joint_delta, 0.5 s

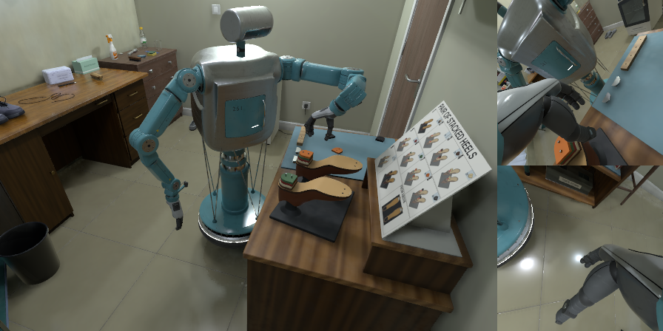R joints 31 51 -116 77 -15 -32 113, 108 -384 426, -49 -14 -86, 86 4 -50, 96, tips 15 -12 123, 21 106 124, 4 106 125. L joints 100 39 -83 87 125 -103 -99, 453 185 943, 1 -1 -100, 89 45 0, 50, tips 15 -14 125, 24 -80 125, 6 -80 126. Torso joints 220. Base. Camera 1255 -526 1476, -75 37 -55, 44 90 1

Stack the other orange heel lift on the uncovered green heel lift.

R499499500497500501500500t500500500i500500500m500500500 L422706473629424479325499t500499500i500501500m500500500 B500500500
